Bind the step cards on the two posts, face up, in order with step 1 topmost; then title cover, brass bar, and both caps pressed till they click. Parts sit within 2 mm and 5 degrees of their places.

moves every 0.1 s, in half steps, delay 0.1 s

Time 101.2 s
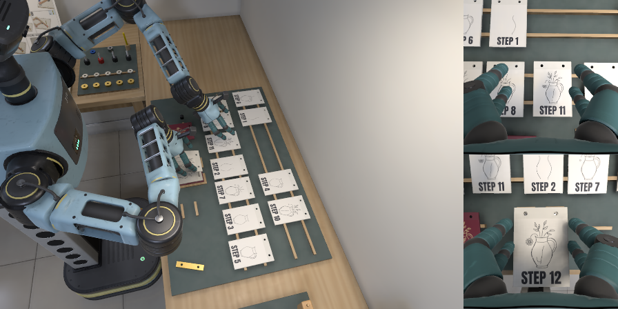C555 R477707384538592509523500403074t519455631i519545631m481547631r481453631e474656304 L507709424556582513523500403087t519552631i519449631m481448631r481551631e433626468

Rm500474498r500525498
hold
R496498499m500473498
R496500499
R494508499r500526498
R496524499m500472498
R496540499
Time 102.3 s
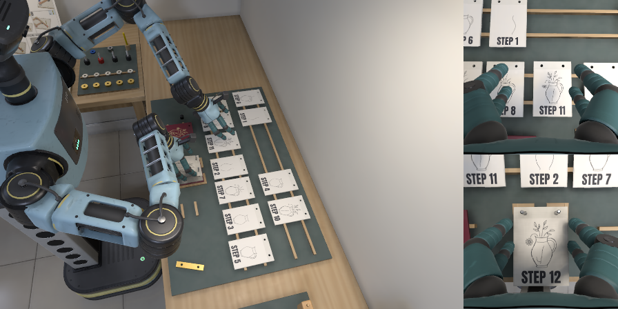C555 R477715384538592509523500403074t519455631i519545631m481547631r481453631e474659305 L507709424556582513523500403087t519552631i519449631m481448631r481551631e433626468

R498542500r500528497
R498530500
Rm500469496r500529497
hold
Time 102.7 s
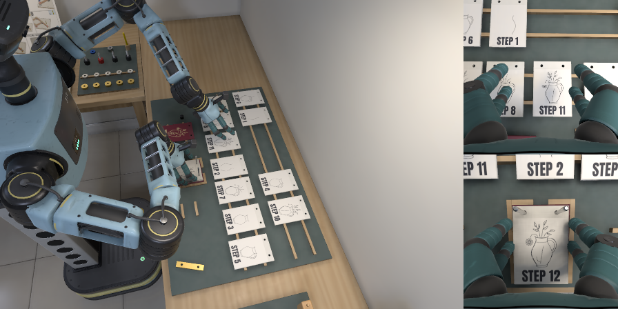C555 R477722384538592509523500403074t519455631i519545631m481547631r481453631e473663305 L507709424556582513523500403087t519552631i519449631m481448631r481551631e433626468

hold
Rt500493500i500507500m500475499r500523500
Rt500481500i500519500m500488505r500510505
Rm500491506r500507506
Rm500494505r500504505
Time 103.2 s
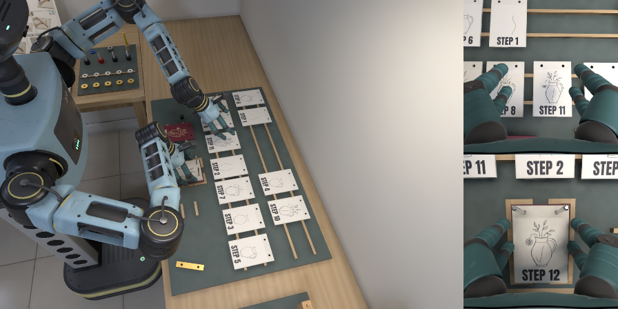C555 R477723384538592509523500403087t519448632i519551632m481547632r481452632e473663305 L507709424556582513523500403087t519552631i519449631m481448631r481551631e433627468

Rt500497499m500497503r500501503
Rm500500502r500498502
Rm500503501r500495500
Rm500505500r500493499
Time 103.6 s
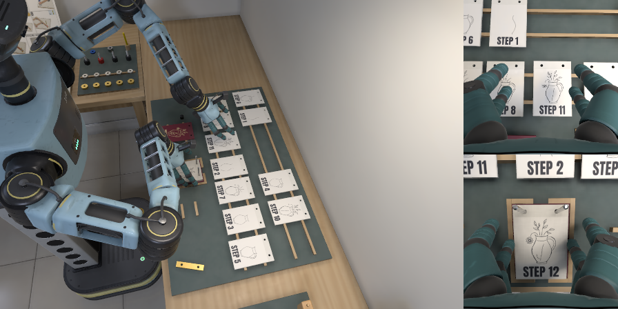C555 R477722384538592509523500403111t519436631i519564631m481549636r481451636e473663305 L507709424556582513523500403087t519552631i519449631m481448631r481551631e433627468

Rm500508498r500491497
Rm500510497r500490496
Rm500511496r500491496
Rm500510496
